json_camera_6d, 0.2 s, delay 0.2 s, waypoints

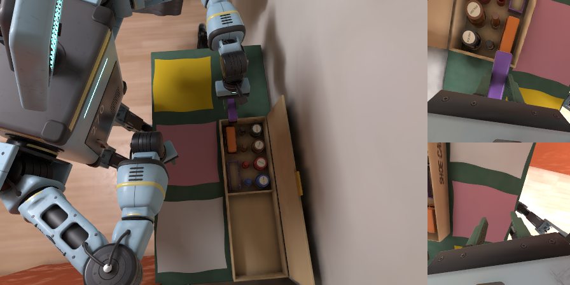R -165 78 894, 4 35 94, -88 46 -13, 50. L 67 -134 987, 3 50 86, -99 12 -4, 31. Base. Camera 1039, 0 -27 -96
{"right": {"position": [-0.165, 0.078, 0.894], "rotation": [0.480, 0.816, -0.320, -0.876, 0.463, -0.134], "gripper": 0.050}, "left": {"position": [0.067, -0.134, 0.987], "rotation": [0.123, 0.856, -0.502, -0.992, 0.122, -0.035], "gripper": 0.031}, "base": [0.000, 0.000, 0.000]}

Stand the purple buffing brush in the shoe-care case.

{"right": {"position": [-0.165, 0.078, 0.893], "rotation": [0.485, 0.815, -0.317, -0.874, 0.469, -0.130], "gripper": 0.050}, "left": {"position": [0.072, -0.041, 0.961], "rotation": [0.113, 0.856, -0.505, -0.993, 0.115, -0.028], "gripper": 0.020}, "base": [0.000, 0.001, 0.000]}
